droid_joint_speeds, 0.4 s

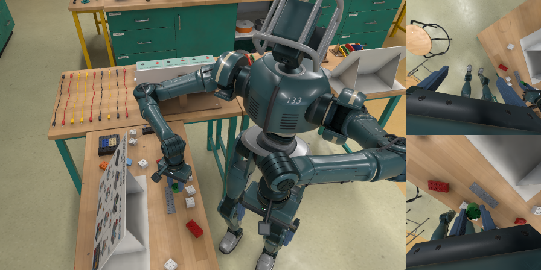R joints 68 51 -76 114 -104 92 53, 410 -207 127, 0 0 -100, 12 -99 0, 30. L joints 116 27 -101 73 -68 98 -135, 530 160 371, 0 0 -100, 0 -100 0, 110. Torso joints 490. Base. Camera 935 243 1044, -61 -39 -69, -55 84 1

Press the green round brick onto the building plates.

[0.05, 0.73, 0.19, 0.60, 0.30, 0.07, -0.38, 1.00, 0.00, 0.00, 0.00, 0.00, 0.00, 0.00, 0.00, 0.00, 0.000, 0.000, 0.000, 0.000]
